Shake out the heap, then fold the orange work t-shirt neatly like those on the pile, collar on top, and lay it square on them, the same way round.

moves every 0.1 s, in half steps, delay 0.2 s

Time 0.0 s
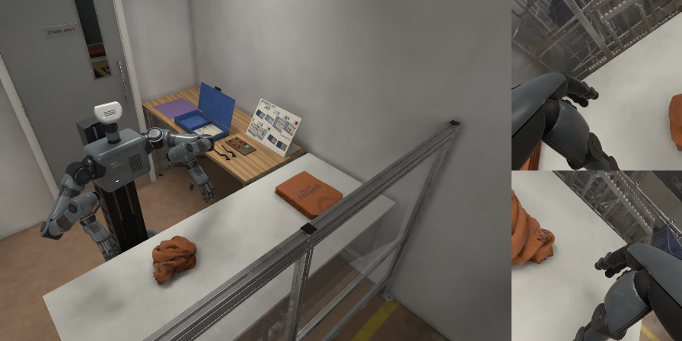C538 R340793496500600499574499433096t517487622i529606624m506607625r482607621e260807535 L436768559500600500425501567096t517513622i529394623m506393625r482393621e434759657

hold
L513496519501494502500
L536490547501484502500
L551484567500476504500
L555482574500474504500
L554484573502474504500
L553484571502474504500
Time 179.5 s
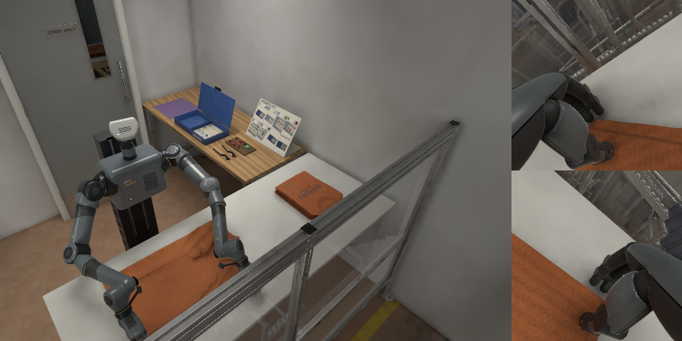C538 R387844421500600500565500424039t517519623i526574625m506575624r485575621e303806498 L496844478500600500425500566039t517481623i526426624m506425624r485425621e446775577

hold
hold
L498500501
hold
Rt500500501
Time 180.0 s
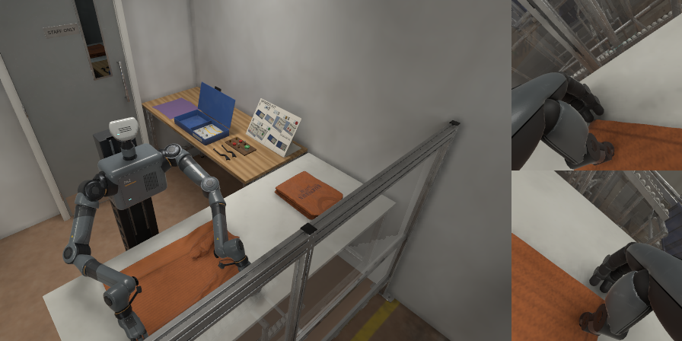C538 R387844421500600500565500424039t517519623i526574625m506575624r485575621e303806498 L496843478500600500425500566039t517481623i526426624m506425625r485425621e447775578

R498502501 L500502500
R498504501 L500504500
R500506500500502500500 L498506501
R500508500t500501500i500499500r500497500 Lt500499500r500503500
R498508501i500498500m500498500r500498500 L498506501t501488498i500506499m500503499r501506500
R496508502t500503500i500496500m500496500r500496500 L498506501t502478495i499512498m500507499
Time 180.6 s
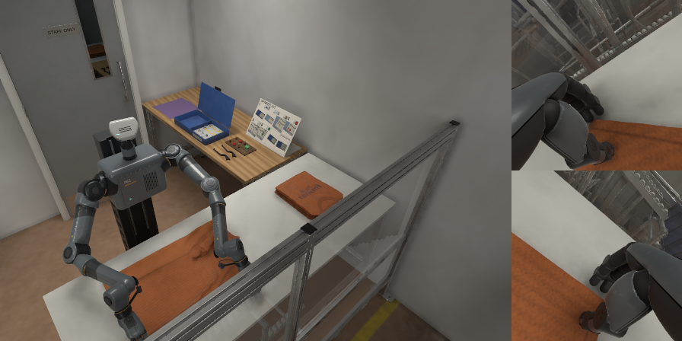C538 R387843421500600500565500424038t517520624i526574625m506575624r485575621e303806498 L496843478500600500425500566039t517481623i526426624m506425624r485425621e447775578

R497508503t500506499i500497499m500499500r500495500 L499508503t503468490i499518496m500510498
R497508503t500501500i500498500r500498500 L499506503t503473490i499516496m500510498r500504500
R496506502t500503500i500497500m500496500r500498500 L496504502t502483493i499512496m500509498r501506500
R496506502t501508498i500495499m500497499r500496500 L496504502t501491497i499509498r501507500
Rt500499500i500499500m500499500r500499500 L499504503t501494498i499508498m500504500r501506500
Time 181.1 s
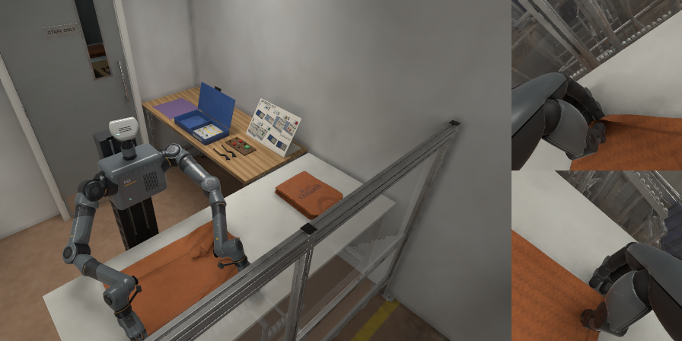C538 R386844422500600500565500424032t517523623i526571625m506573624r485570621e302807498 L495844479500600500425500566000t519454617i525440622m506436622r486432621e448776579

R497506503t500504500i500496500m500496500r500495500 L497506503t500494499i499509498r500504500
R497506503t500501501 Lt500496499i499508498m500502501r500504500
Rt500502501i500495500r500495500 L497508503t501493498i499510497m500503500
R496508502t500502500i500496500m500495500 L495508504i499510497r500503500
R497508503t500503500i500495500r500496500 L495508504t501488496i499513496m500505499
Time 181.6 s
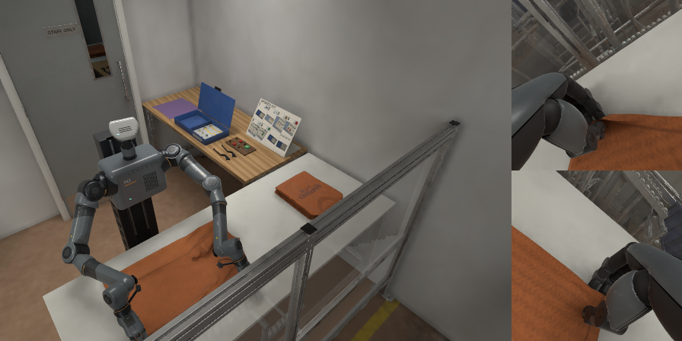C538 R385844423500600500565500424022t517528623i525566625m506568624r486565621e301807499 L495844479500600499425500566000t518454618i525440623m506441622r486440621e449775580

R497508503t500503500m500496500 L497510503t502485493i499515494m500505498r500502500
R496508502i500495500m500495500r500496500 L497510503t502483492i499517494m500506498
R496508502t500502501m500495500 L495510504t502482491i498519493m500507498r500502499
R497508503t500502501i500495500m500495500r500495500 L495510504
Rt500503501i499495500m500495500r500495500 L495510502t503481490m500507497r500502500
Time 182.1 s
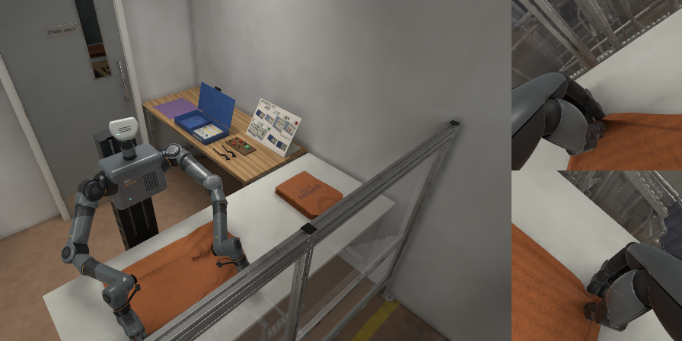C538 R385844424500600500565500424011t517533623i525560625m506562624r486560621e300808499 L494844480500600499425501566000t518453619i525440624m506442623r487443621e450775582

R498508501t500504500i499494500m500495500r500495500 Lt503480490i498520492m500508497r500502500
Rt500505500i499494500m500495500r501494500 L496510502r500502500
Rt500505500i499493499m500494500r500494500
Rt500501500m500494500r500495500 Lt503479489i498521492m500508497r500502500
Ri500496499m500493499
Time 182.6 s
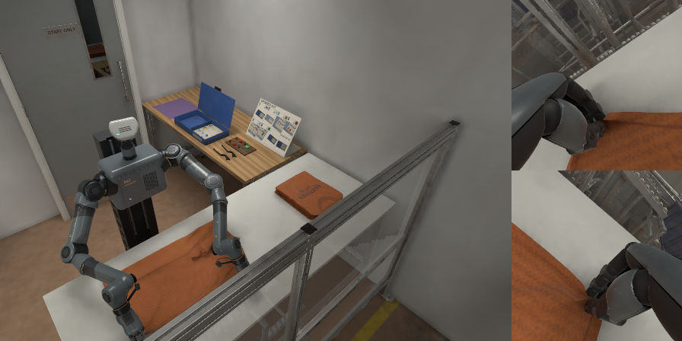C538 R384843424500600500565500424000t517537624i524553626m506555625r487552621e299808499 L493844481500600499425501566000t518453620i525440625m506444623r487446621e451775583

Rt501516495i499490497m500494497
Rt503529488i499483493m500492495 Lt503478488i498521491m500509496r500501500
R498508501t505539481i498477489m500489493
hold
hold
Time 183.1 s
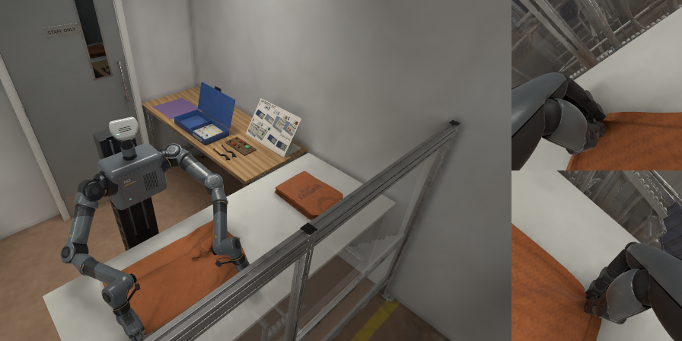C538 R384843424500600500565500424000t517538624i524551625m506552626r487548621e299808500 L493844481500600499425501566000t518454620i525441625m506444624r487448621e451775583

R499504498 L499504503
R500500500 L497498503
R500496500 L499490503
R498492501 L499484503
R498490501 L499482503
